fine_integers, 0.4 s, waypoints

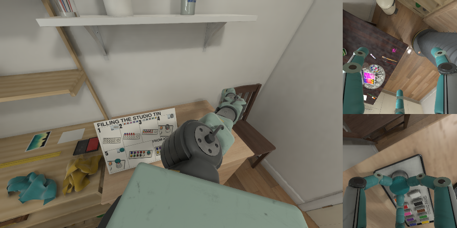R -140 -800 37, 0 0 -100, 40 92 0, 36, tips 0 -26 132, 21 13 132, -23 14 132. L 397 389 466, 0 0 -100, 0 -100 0, 142, tips 0 82 147, 71 -41 147, -71 -41 147. Base. Head -74 42. Camera 44 -83 684, 20 -71 -67, -96 -27 0
-13958,-80019,3714,6472,30721,-19,3595,0,-2581,13200,2138,1263,13194,-2317,1442,13213,39745,38912,46636,-31413,4,34,14210,0,8201,14657,7108,-4104,14654,-7109,-4102,14654,0,0,0,-12996,7337

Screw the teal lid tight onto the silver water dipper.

-14028,-79922,3745,20440,23909,-34,2106,0,-1918,12894,1138,674,12602,-1282,705,12665,39757,38919,46627,-31417,1,23,14210,0,8202,14656,7109,-4104,14653,-7109,-4102,14653,4,-4,0,-12994,7337
